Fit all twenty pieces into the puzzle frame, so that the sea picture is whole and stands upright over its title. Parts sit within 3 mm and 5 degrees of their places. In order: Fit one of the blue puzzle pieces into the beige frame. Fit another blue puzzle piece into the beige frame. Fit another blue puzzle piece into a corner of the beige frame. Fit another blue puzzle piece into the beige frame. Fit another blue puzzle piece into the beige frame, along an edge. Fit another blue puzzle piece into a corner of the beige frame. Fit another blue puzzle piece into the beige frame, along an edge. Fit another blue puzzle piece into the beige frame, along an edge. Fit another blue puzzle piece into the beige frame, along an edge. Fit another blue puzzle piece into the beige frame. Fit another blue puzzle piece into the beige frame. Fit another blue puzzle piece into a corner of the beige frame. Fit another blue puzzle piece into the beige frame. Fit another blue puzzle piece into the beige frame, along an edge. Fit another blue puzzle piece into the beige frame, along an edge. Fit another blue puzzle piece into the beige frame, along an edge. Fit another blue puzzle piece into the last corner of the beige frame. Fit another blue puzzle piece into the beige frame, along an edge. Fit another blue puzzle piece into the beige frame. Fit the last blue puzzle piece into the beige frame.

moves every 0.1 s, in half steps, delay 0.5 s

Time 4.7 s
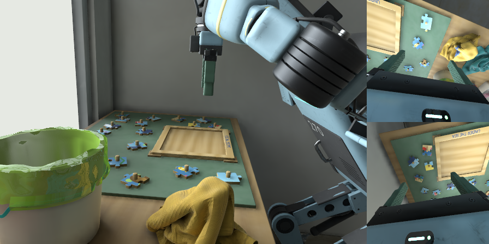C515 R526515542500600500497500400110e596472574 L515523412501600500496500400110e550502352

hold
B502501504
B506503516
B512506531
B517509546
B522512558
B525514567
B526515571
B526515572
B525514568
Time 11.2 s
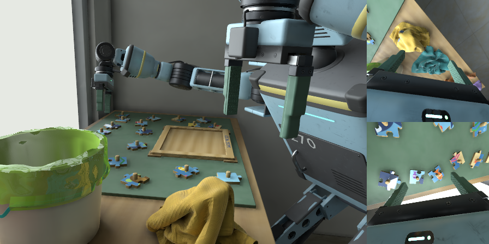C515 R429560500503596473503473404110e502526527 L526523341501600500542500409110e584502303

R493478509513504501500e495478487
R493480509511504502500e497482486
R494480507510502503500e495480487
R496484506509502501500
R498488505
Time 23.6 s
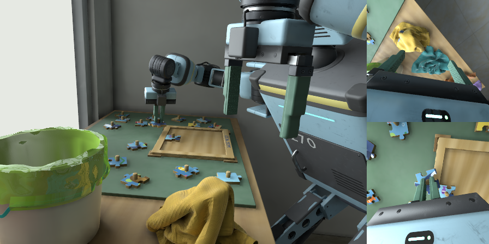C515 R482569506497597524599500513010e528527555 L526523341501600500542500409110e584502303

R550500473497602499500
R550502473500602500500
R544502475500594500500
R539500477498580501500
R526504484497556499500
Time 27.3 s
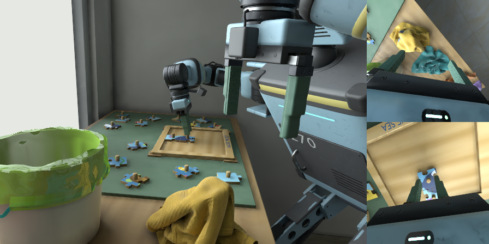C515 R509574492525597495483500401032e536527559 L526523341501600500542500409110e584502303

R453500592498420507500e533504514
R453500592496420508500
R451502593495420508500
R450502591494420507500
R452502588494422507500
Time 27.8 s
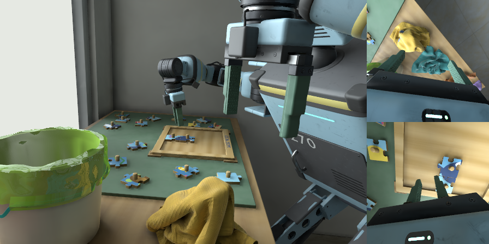C515 R499571509518598505534499406032e541527561 L526523341501600500542500409110e584502303

R452502588493422505500
R453500588492424503500e510506503
R453500586492424503500e500508500
R453502586492424503500
R454502583492424501500
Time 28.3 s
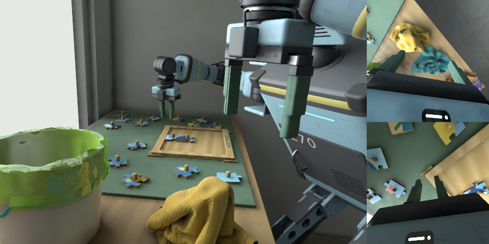C515 R486571534506599509589499454032e549527565 L526523341501600500542500409110e584502303

R463502567494438500500
R474502546498460501500
R487502522500480500500
hold
hold
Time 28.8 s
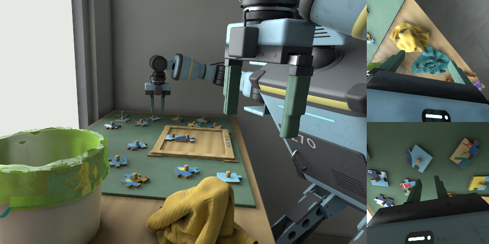C515 R474572557500600503598499522032e550528565 L526523341501600500542500409110e584502303

R501512502
R504524505
R504532505
R503534501
R500526500
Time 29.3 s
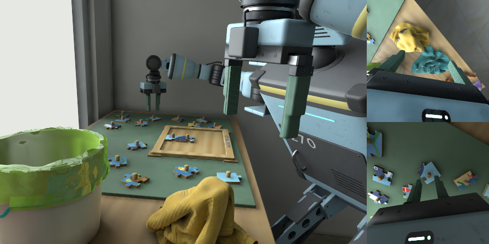C515 R470572565500600500588500547032e545527563 L526523341501600500542500409110e584502303

R500516500498500501467
hold
hold
R500500500
R500496500
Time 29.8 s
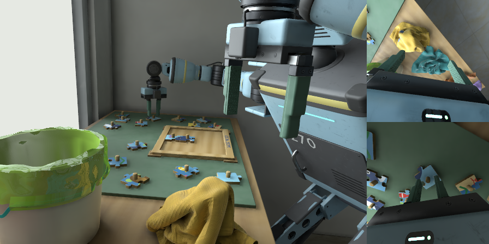C515 R470579566500600500588499547032e547527564 L526523341501600500542500409110e584502303

R500474500
R501452497502502499500
R502450489502508499500
R506460475500518500500
R510478447500540500500e508508504
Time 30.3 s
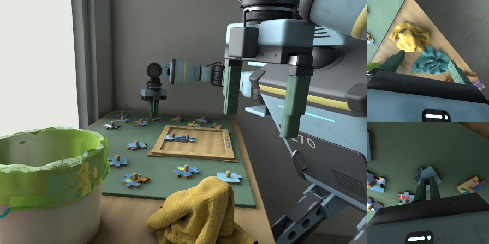C515 R470580566500600500588500547010e547527564 L526523341501600500542500409110e584502303

R518492421500558500500
R520500405500568500500
R523502400499574498500
R522500398497576499500
R522500398497576499500
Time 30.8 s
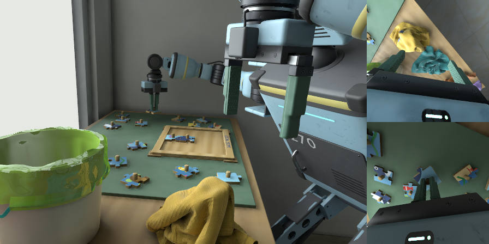C515 R471570562500600500593500537010e547527564 L526523341501600500542500409110e584502303

R522500398499574498500
R522500398500574500500
R521500396498576501500
R522500398498576501500
R520500399497576499500
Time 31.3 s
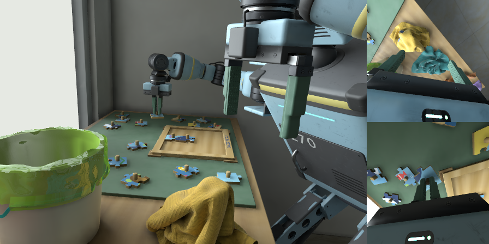C515 R477570536500600501596501473010e548527564 L526523341501600500542500409110e584502303

R521502396497576499500
R520500399500576500500
R521500401500576500500
R521500401498576501500e435496456 Le500502500
R521500401498574501500e432492448
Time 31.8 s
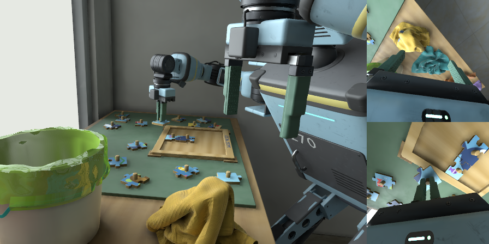C515 R483569509500600501556501417010e540526561 L526523341501600500542500409110e584502303

R520500405498570501500e434492443
R517504419498562501500
R510508447498540501500
R507516472499522498500
R503520490
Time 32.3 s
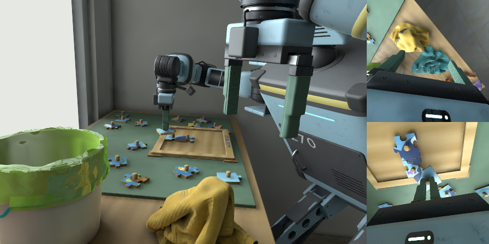C515 R489570481500600500490500401010e523527551 L526523341501600500542500409110e584502303

R499518498498502501500
hold
hold
R500500500
hold
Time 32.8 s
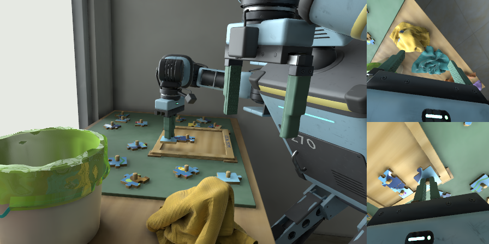C515 R492572466501600500452501412010e511526540 L526523341501600500542500409110e583503303

R500502500
R502508499503500501500
R503514501
R500520500
R500520500
R500518500
R500512500
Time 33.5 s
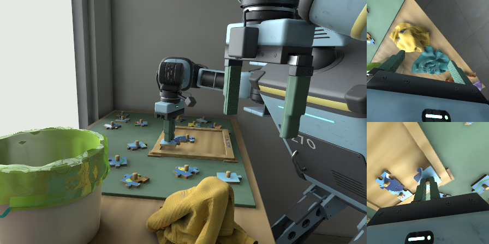C515 R492574466500600500452500412010e511527540 L526523341501600500542500409110e583503303

R500506500
hold
hold
R500502500500500500522
hold
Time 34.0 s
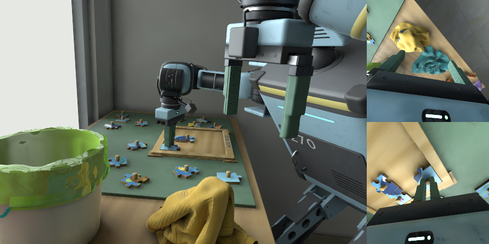C515 R493579466500600501452500412010e511528540 L526523341501600500542500409110e583503303

hold
hold
R500494500
R500476500
R496462501500498500500
R484464504499490496500
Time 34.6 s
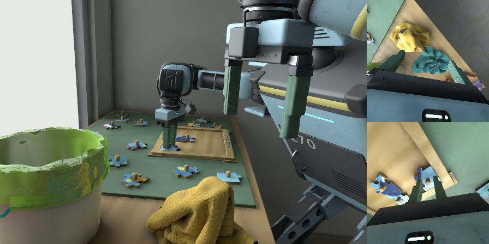C515 R493579466499600501452500412032e511529540 L526523341501600500542500409110e583503303

R466476506497476491500
R438486512496454484500
R414494517494438479500e477498472
R401498520495428476500e464498454
R405498520498430477500e457498441
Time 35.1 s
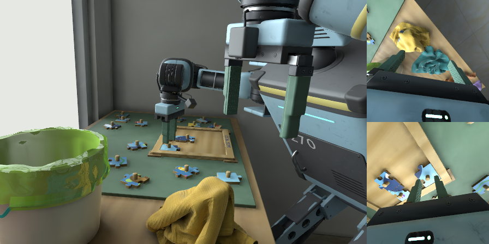C515 R492574466500600500453500412032e511527540 L526523341501600500542500409110e583503303

R429500516500448483500e464498447
R459502509502468489500
R481500505
hold
R500500500501500502500
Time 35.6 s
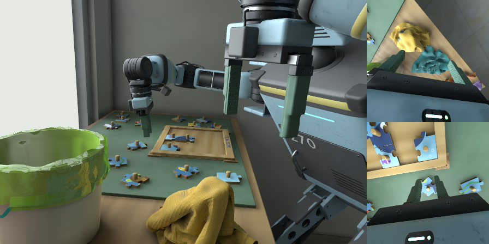C515 R472571470517598500502500400032e506527534 L526523341501600500542500409110e583503303

hold
hold
R500502500
R501512502
R503524503
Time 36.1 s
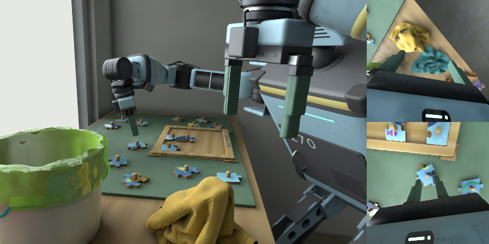C515 R464571472524597505522500402032e501527526 L526523341501600500542500409110e583503303

R506534504
R508538504
R507528502
R504518500500498500467
hold
R500502500500500500500
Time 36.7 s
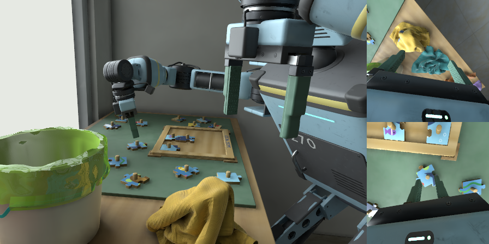C515 R464574472524597506522500402032e501527526 L526523341501600500542500409110e583503303

R500500500
R500496500
R500474500
R503450501
R511446507500504500500
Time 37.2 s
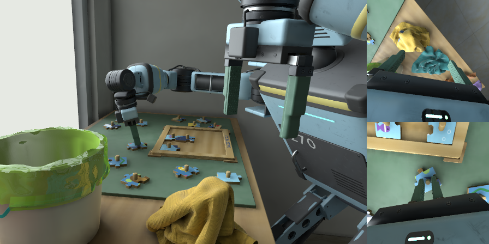C515 R465580473524597506523500403011e502530528 L526523341501600500542500409110e583503303

R523460517500508500500
R547478536500518500500e536488551
R573492552500528500500
R592498564500536500500
R604502573499540498500
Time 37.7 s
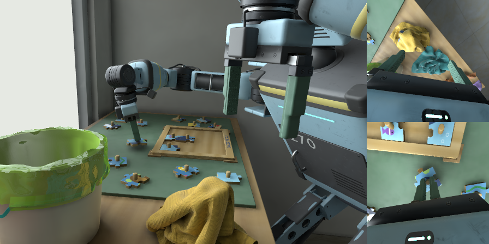C515 R465575473524597506522500403010e502528528 L526523341501600500542500409110e583503303

R607502576499540498500
R604502575499540498500
R595502567499536498500
R583502557499530498500
R557508539499522498500
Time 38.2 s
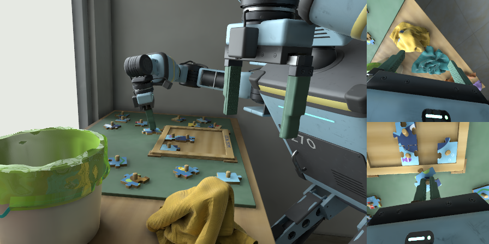C515 R480569483523597501503501400010e514527543 L526523341501600500542500409110e583503303

R532516522499512498500
R512520508
R503520503
R500512500
hold
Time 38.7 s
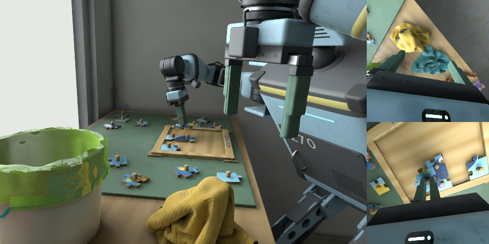C515 R506569502522597492469500405010e544527563 L526523341501600500542500409110e583503303

hold
R500506500500502500500
R498512501e497508499
R500516500
R500518500
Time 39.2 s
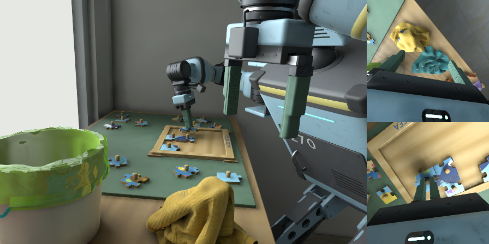C515 R511573505523597491464500407010e551527565 L526523341501600500542500409110e583503303

R501518502
R500514500
hold
hold
hold
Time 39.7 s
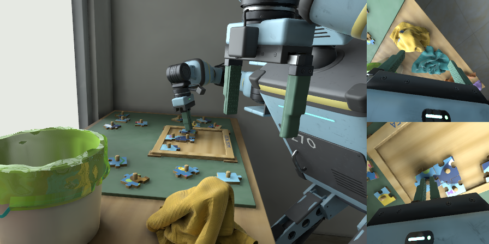C515 R510576505523597491463500407010e551528565 L526523341501600500542500409110e584503303

R500500500499500498523
hold
hold
hold
hold
hold
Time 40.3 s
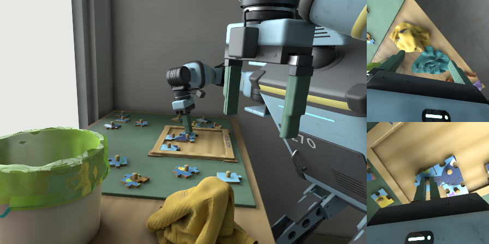C515 R510578505523597491463500407010e551527565 L526523341501600500542500409110e584503303

R500490500
R500472500
R495464504501500502500
R486470509
R468480523501498504500
R444492540503496508500
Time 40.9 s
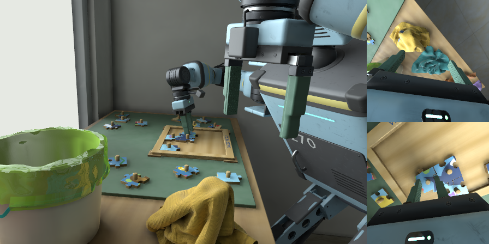C515 R511578505524597491463500407033e551527565 L526523341501600500542500409110e584503303

R426498555503498509500
R413500564506496511500
R406500569507496512500
R404502569505496513500
R405502571505496513500
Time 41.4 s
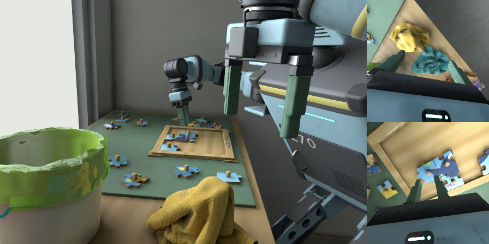C515 R505571508521597492464500407033e550527565 L526523341501600500542500409110e584503303

R407502571506496515500
R409502565506496515500
R416502561505496513500
R434500548503496509500
R456500531503498508500
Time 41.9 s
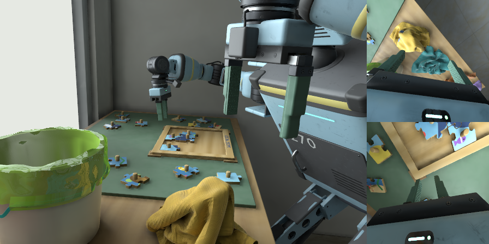C515 R481571526511599496467500406033e544526563 L526523341501600500542500409110e584503303

R476502517
hold
R498500501
hold
hold
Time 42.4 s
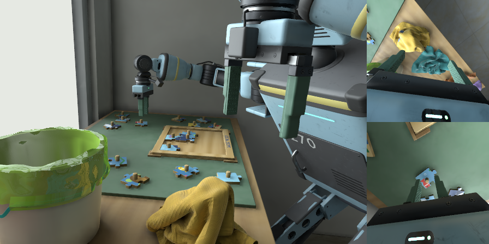C515 R461572541502600499471500404033e534527558 L526523341501600500542500409110e584503303

R501512502
R501524504
R501532502
R501534502
R498528501
R500518500500500500467
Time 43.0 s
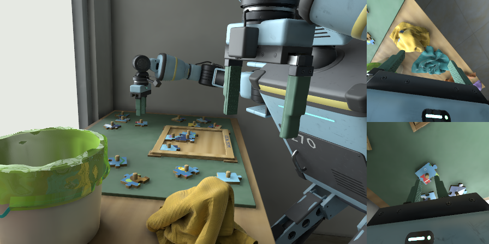C515 R458572543500600500471500404033e533527558 L526523341501600500542500409110e584503303

hold
R500502500
hold
R500496500
R500474500
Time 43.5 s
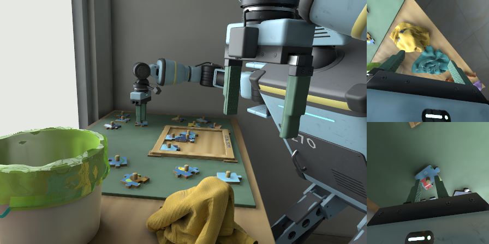C515 R459580543500600500471500404033e534527558 L526523341501600500542500409110e584503303

R502450499500498500500
R511448494500492500500
R527462488500480500500
R557480475500460500500
R584492461500438500500
